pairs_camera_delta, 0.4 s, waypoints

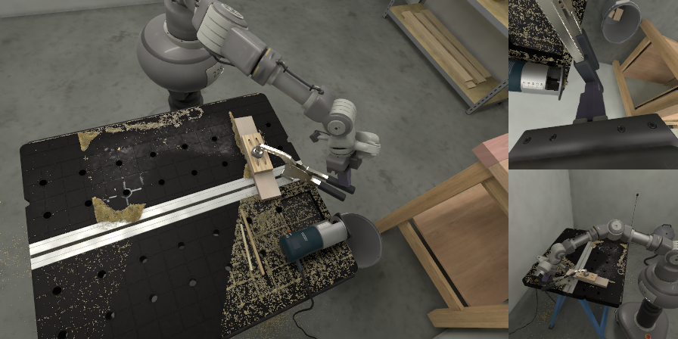R 261 34 833, 27 70 66, 59 -66 46, 0. Camera 823, 16 -47 -87

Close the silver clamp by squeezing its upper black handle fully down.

position x=-14 y=-50 z=-55 rotation rx=+0.3 ry=-0.2 rz=+0.1 grip=+40
